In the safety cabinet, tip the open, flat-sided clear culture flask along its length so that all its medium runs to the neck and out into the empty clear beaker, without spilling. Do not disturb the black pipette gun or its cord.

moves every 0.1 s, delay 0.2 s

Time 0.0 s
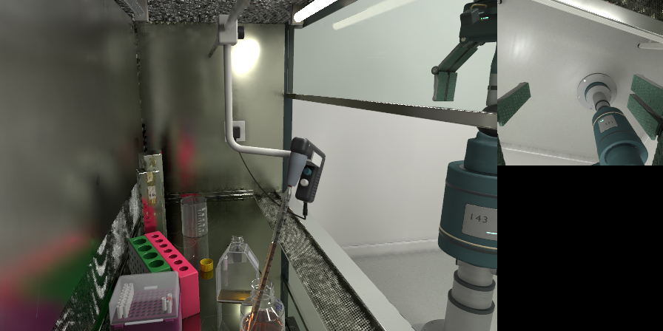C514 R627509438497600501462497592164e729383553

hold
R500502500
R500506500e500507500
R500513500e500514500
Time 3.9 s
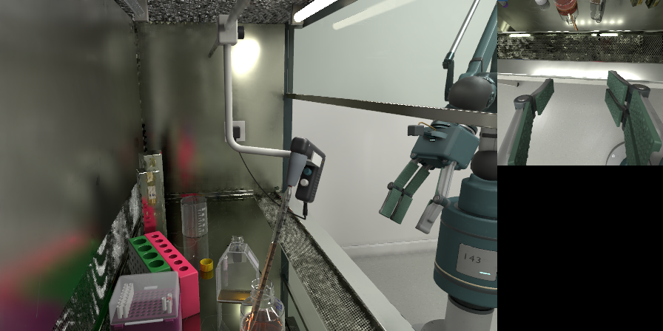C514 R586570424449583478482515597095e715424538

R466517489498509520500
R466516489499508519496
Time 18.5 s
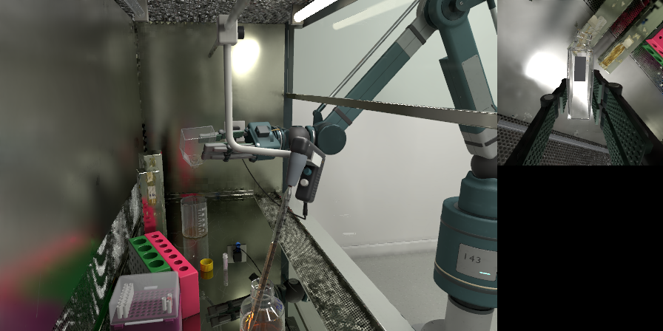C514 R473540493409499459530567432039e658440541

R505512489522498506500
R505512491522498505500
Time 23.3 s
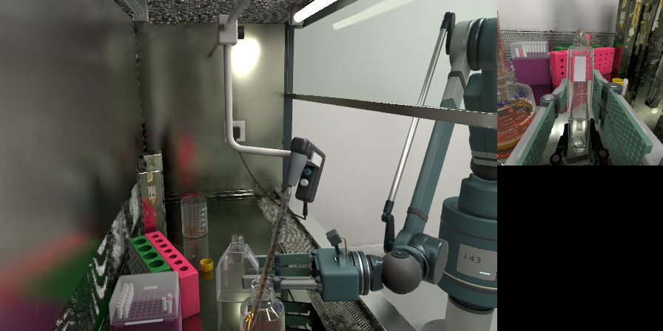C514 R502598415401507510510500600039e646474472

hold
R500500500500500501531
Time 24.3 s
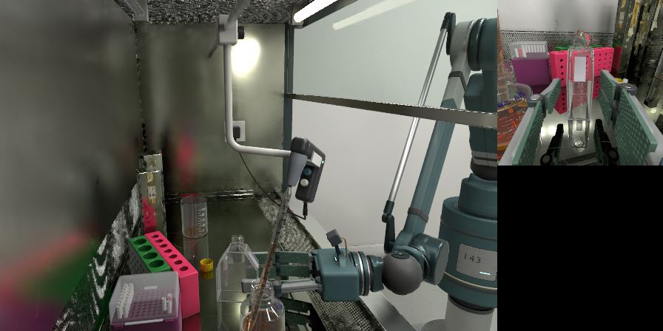C514 R502598415401506511511500599070e646475472

R517499499
R525498498
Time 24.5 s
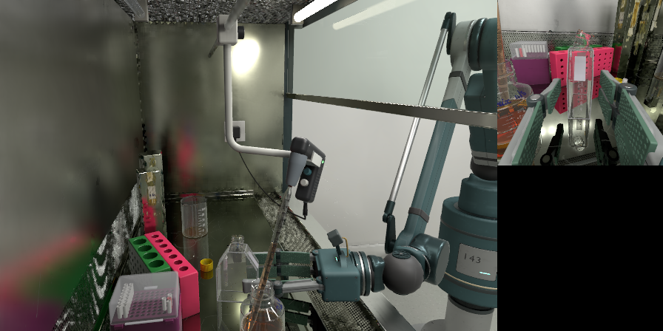C514 R503598415401506511511500599070e646475472

R534496497
R541496497500500499500
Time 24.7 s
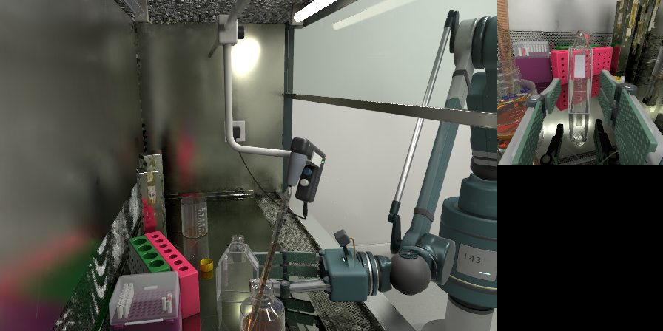C514 R508597414401506510510500599070e647474472

R546494497500499499500
R547492496500498499500
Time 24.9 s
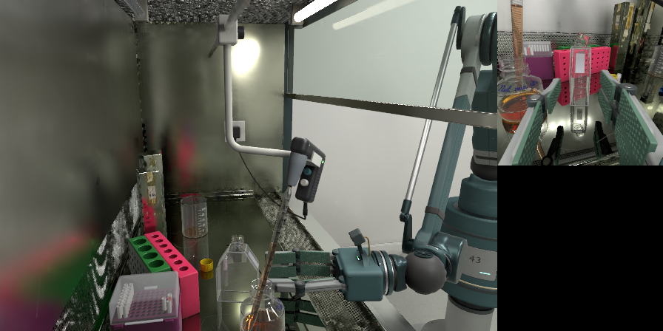C514 R516596413401506510510500599070e651471471

R548491497500498498500
R547491496500497497500
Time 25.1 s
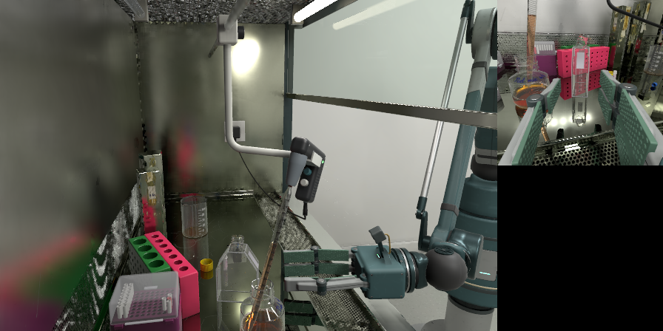C514 R527595412401507509509500600070e656468470

R544490496500497497500
R539490497500497498500
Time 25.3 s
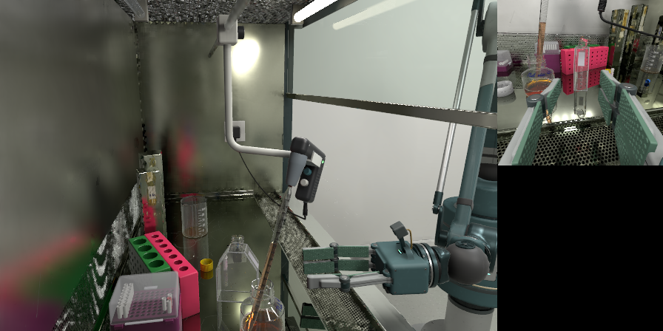C514 R537593411401509506506500600070e663464471

R530493498500498498500
R519495498500498499500
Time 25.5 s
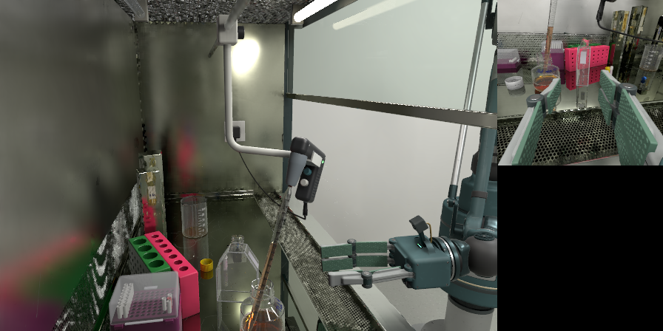C514 R547591410401510504504500600070e669459472

R510497498
hold
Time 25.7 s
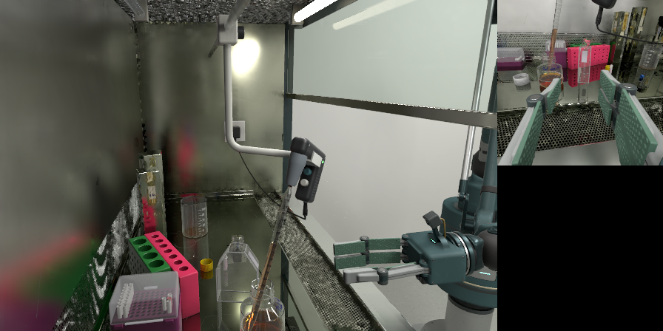C514 R553589410401512502502500600070e673456474

hold
hold
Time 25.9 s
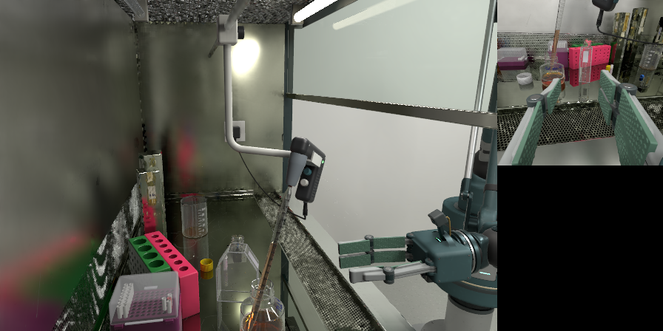C514 R555589409401512501501500600070e675455474

hold
hold
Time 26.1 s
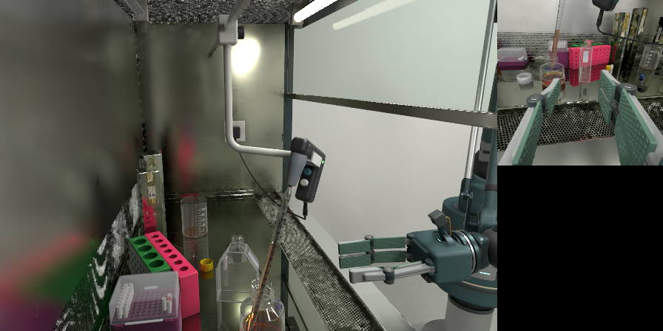C514 R555589409401512501501500600070e675455474

hold
hold
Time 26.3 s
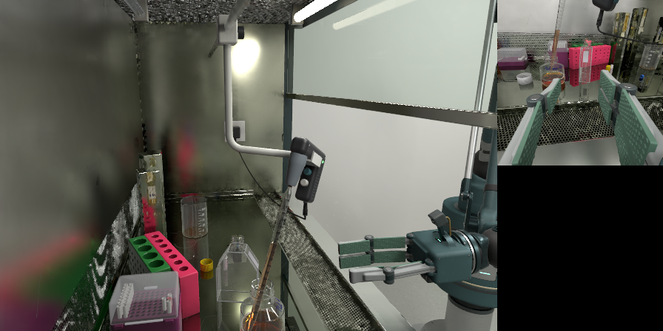C514 R555589409401512502501500600070e675455474

hold
hold
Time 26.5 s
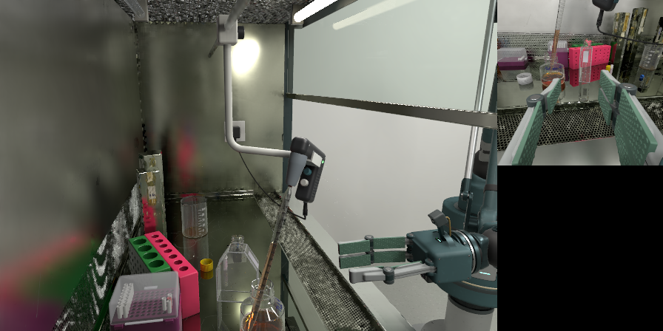C514 R555589409401512502502500600070e675455474

hold
hold
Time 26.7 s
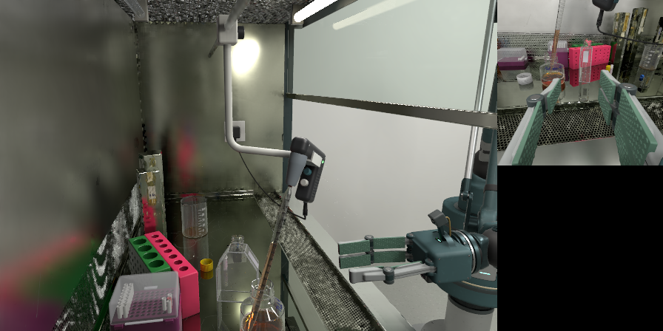C514 R555589409401512502502500600070e675455474

hold
hold
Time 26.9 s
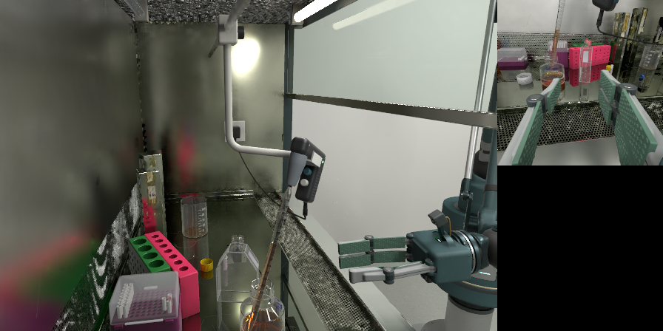C514 R555589409401512502502500600070e675455474

hold
hold
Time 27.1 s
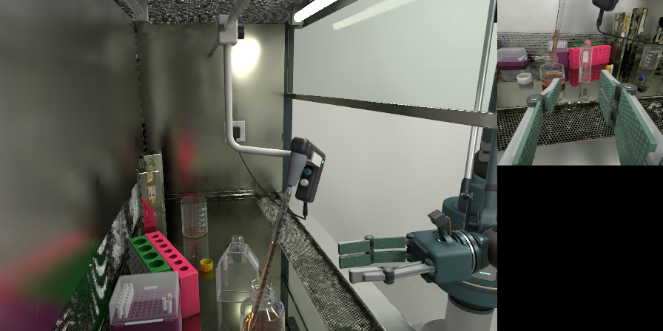C514 R555589409401512502502500600070e675455474

hold
hold
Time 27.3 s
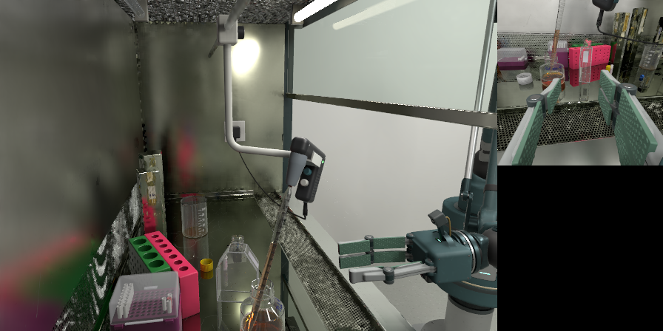C514 R555589409401512502502500600070e675455474

done
